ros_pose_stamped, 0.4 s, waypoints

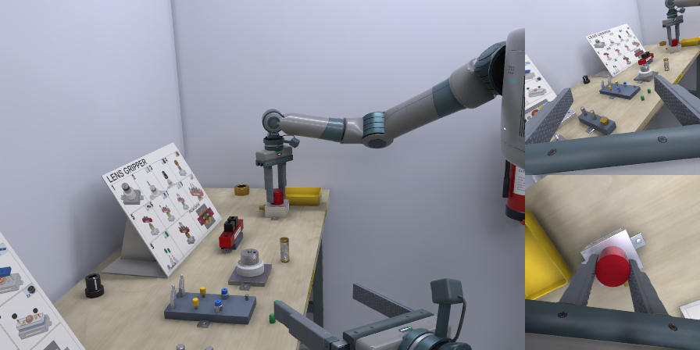R 676 -505 61, 0 0 -100, 69 72 0, 46. L 579 428 199, 56 -83 -7, -83 -55 -11, 128. Base. Camera 615 1039 551, 6 -96 -26, -100 -5 -5
right_pose: {position: {x: 0.6762, y: -0.5052, z: 0.0614}, orientation: {x: -0.373, y: -0.928, z: 0.000, w: 0.000}}
right_gripper: {position: 0.0459}
left_pose: {position: {x: 0.5786, y: 0.4279, z: 0.1993}, orientation: {x: 0.626, y: -0.379, z: 0.618, w: 0.288}}
left_gripper: {position: 0.1280}
base: {forward: 0.0000, left: 0.0000, turn_left: 0.000}

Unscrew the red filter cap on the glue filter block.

right_pose: {position: {x: 0.6726, y: -0.5048, z: 0.0612}, orientation: {x: 0.149, y: -0.989, z: 0.000, w: 0.000}}
right_gripper: {position: 0.0360}
left_pose: {position: {x: 0.5781, y: 0.4283, z: 0.1996}, orientation: {x: 0.626, y: -0.379, z: 0.619, w: 0.287}}
base: {forward: -0.0002, left: 0.0001, turn_left: 0.000}
